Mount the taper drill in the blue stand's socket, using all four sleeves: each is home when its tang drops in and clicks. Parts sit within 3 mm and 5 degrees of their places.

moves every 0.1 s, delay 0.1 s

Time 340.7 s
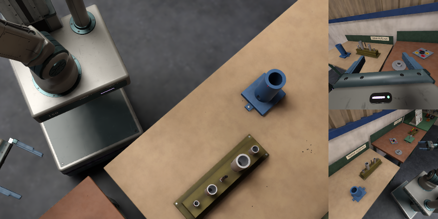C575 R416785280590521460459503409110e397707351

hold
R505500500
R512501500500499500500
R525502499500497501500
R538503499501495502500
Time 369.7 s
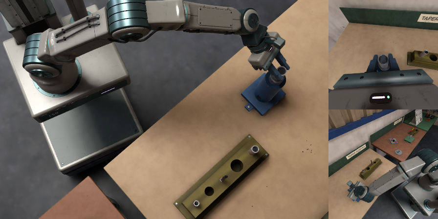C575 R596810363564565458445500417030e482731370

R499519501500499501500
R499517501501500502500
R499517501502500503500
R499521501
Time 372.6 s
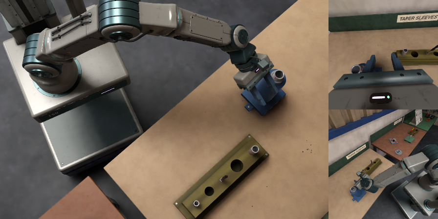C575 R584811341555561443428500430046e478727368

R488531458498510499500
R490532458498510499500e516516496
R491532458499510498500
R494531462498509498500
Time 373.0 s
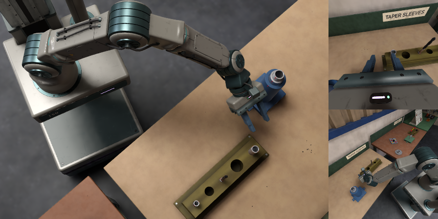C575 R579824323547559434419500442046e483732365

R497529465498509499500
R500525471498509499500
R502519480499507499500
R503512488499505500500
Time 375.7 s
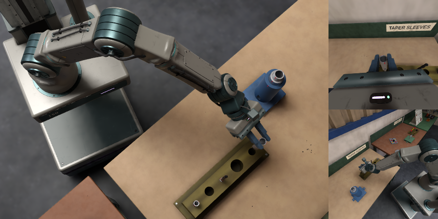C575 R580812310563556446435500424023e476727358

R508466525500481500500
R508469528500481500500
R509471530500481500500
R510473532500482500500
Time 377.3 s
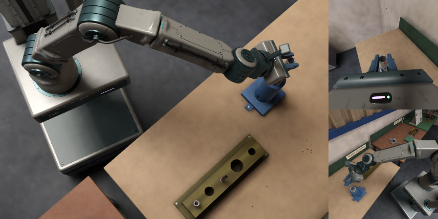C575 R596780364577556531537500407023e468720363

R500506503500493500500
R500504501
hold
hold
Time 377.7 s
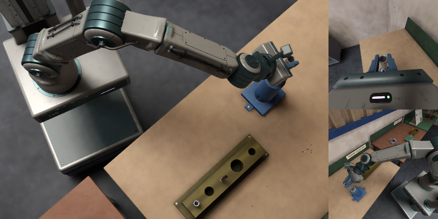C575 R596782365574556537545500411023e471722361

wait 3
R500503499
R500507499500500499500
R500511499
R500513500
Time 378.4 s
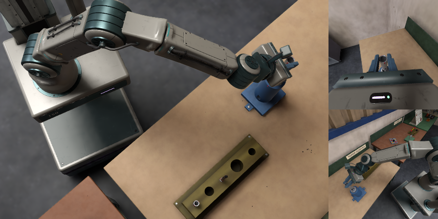C575 R597784365574556537545500410023e472722360

R500517500
R499522500
R499526500
R499527500
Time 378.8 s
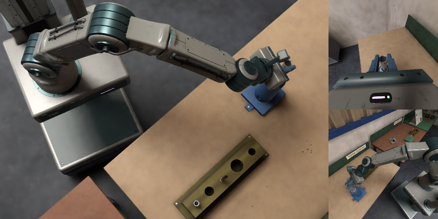C575 R597792365574556537545500410023e473724359

R499527500
R499526500
R500523500
R500521500
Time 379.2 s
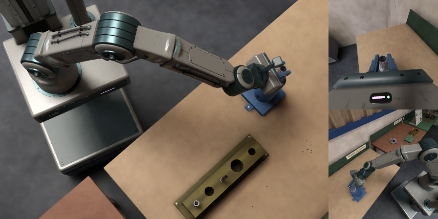C575 R597803365574556537544500410023e477728355

R499518500499500501500
R499516500499500502500
R500518500
R500522500498500503500
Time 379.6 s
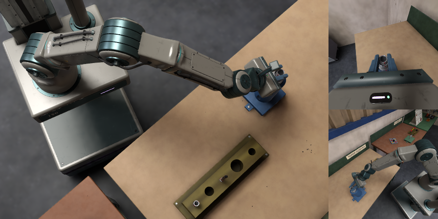C575 R597809365575556537544500410023e479730353

R500523500498500504500
hold
hold
R500513500499500503500
R500503500499500502500
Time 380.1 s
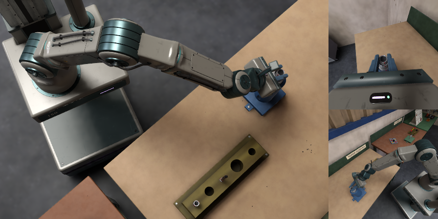C575 R597809365575555537544499410023e479731353

R500497500499500501500
R500493500
R500492500500500500500
hold
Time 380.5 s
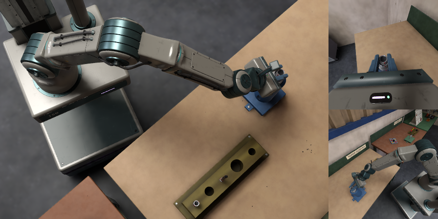C575 R597809365574556536544500410023e478730353

hold
R500492500500500499520
hold
hold
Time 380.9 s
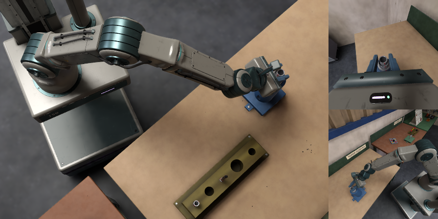C575 R597807365574556536544499410043e478730354

R499501500
R498498499
R495490498
R488487490500502500500
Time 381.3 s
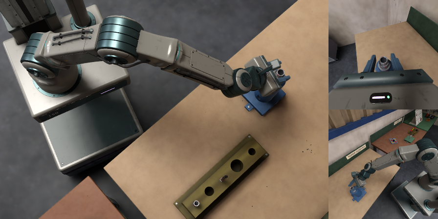C575 R596806365574556536544499410043e478729354

R479490479500503500500e482486499
R472496467500504500500
R468502461500505500500
R467507458500506500497
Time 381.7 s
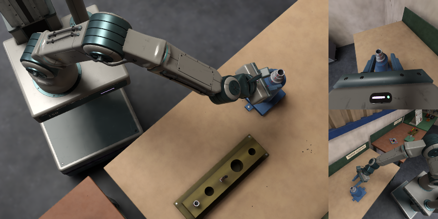C575 R587803355576556533540499408043e471724353

R467510458500506500500
R467512457500506500500
R467513457501506501500
R468514457501506501500
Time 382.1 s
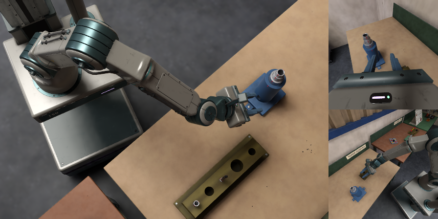C575 R573807337579556526531499405040e463720347

R469515458500506500500
R469516457500507500500e494500489
R469516457500506500500
R470516458500506500500
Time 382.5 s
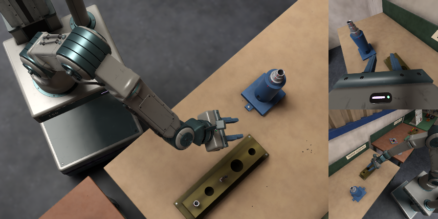C575 R560814318581556518522500402040e459719342

R470518457500506500500
R470518457500506500500
R471519457500506501500
R472519457500507501500
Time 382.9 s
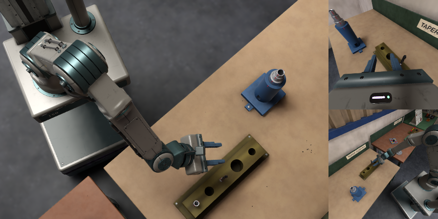C575 R547821300582556511514500401040e457721334

R472520457500507500500
R473521456500506500500
R474523456500506500500
R478524459501506500500
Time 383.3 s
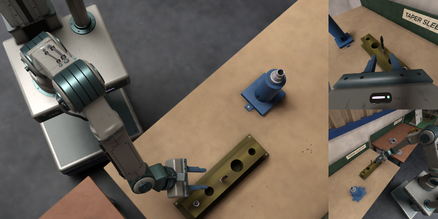C575 R535830282583556504505500400040e456726325

R483526462500506500500
R493524471500506500500e508520482
R502521483500505500500e511517489
R508514493500503500500
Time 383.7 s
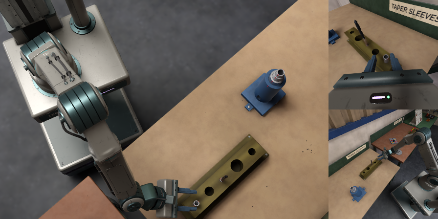C575 R530840267583556497496501400040e457735315

R507509497
R504504499
hold
hold
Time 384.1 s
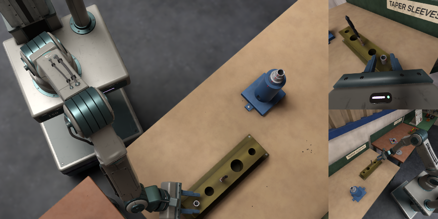C575 R532844266583556495494500400040e460738313

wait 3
R501499499500500500492
R502498499500500500460
hold
hold
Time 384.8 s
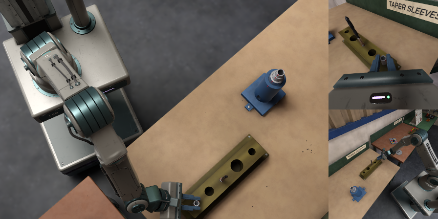C575 R533843266583556495494500400017e460738313

hold
R500498500
R499492500
R499482500
R499468499
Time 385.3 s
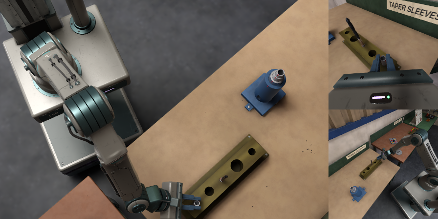C575 R533842266583556496494501400017e460738314

R500456500
R501449502
R503448506
R509450513
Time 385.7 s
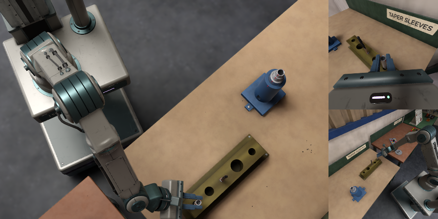C575 R533825266583556495494500400017e454728321

R514454521
R519459528
R521463533
R524468536
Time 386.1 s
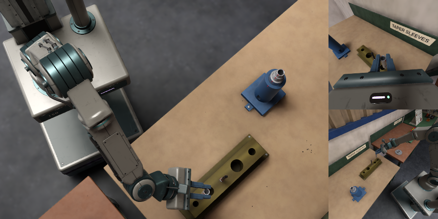C575 R538806274583556496494501400017e449718333

R525472538499500500500
R526475540
R526477541
R527480542
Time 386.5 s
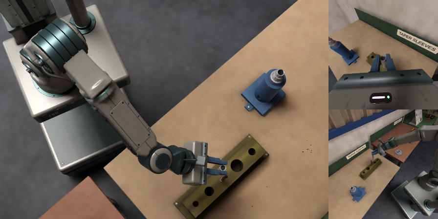C575 R549793290583556495494500400017e447712344

R528482542
R528484542
R528485543
R528486544
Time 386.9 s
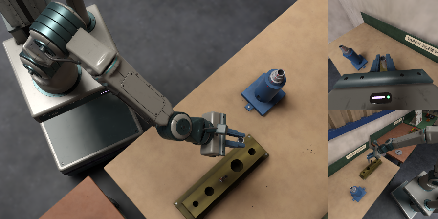C575 R560786308583556495494500400017e446710352

R529488544
R529490544
R529491544500500499500
R529492545
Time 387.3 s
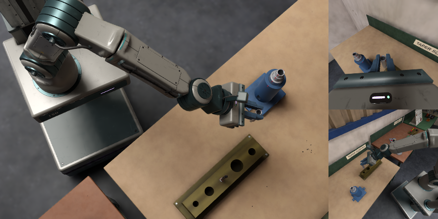C575 R572781327583556495494500400017e450710358

R529493545
R529495545
R529497544
R527500542
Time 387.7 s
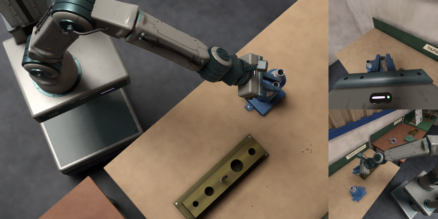C575 R585778346583556496494500400017e457712367

R525504538
R518507529
R512509518
R505508508
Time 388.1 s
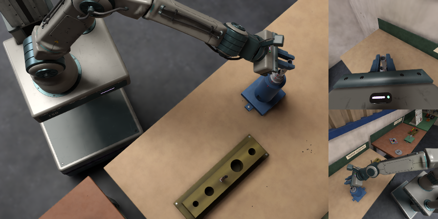C575 R595780362583556496494500400017e465717379

R502506503
R500504500
hold
hold
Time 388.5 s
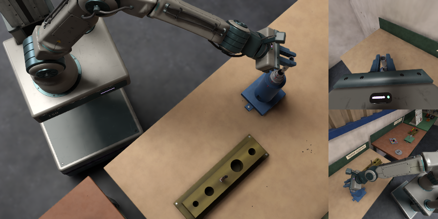C575 R597783364583556496494500400017e467718380

R499499500
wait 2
R499503500
R498507500500501500500
R498512500
